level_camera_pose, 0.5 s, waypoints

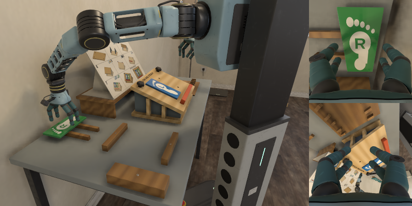R 193 252 1251, -32 90 -28, 66 0 -75, 40, tips 19 -28 131, 19 28 131, -19 28 131, -19 -28 131. L -404 439 783, 0 100 1, -95 0 32, 95, tips 19 56 131, 19 -56 131, -19 -56 132, -19 56 131. Base. Camera 499, 0 42 91, 100 0 0
R548563563468590472566500425040t500500500i500500500m500500500r500500500 L399610446500600501405500532095t500500500i500500500m500500500r500500500 B500500500

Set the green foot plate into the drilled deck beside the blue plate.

Rm500501500 L399616446500600501405500532095m500501500
